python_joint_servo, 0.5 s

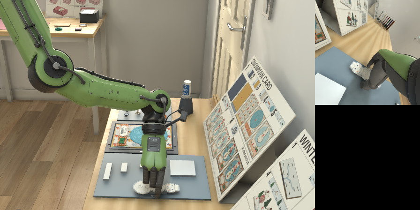R joints 4 32 62 -88 119, 310 -525 15, -1 0 -100, -62 -79 1, 35, tips 15 12 125, 15 81 126, 6 44 74, -10 40 66. Torso joints 854. Base. Camera -164 -1138 645, 54 71 -45, 80 -60 2
arm.servo_j([0.068, 0.558, 1.091, -1.541, 2.085])
arm.gripper.move(0.035)
arm.move_thumb(0.015, 0.012, 0.125)
arm.move_index(0.015, 0.081, 0.126)
arm.move_middle(0.006, 0.044, 0.074)
arm.move_ring(-0.010, 0.040, 0.066)
torso.move(0.854)
base.move(0.000, 0.000, 0.000)

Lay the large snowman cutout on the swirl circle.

arm.servo_j([0.069, 0.558, 1.089, -1.539, 2.084])
arm.gripper.move(0.026)
arm.move_thumb(0.015, 0.018, 0.125)
arm.move_index(0.015, 0.075, 0.126)
arm.move_middle(0.007, 0.044, 0.075)
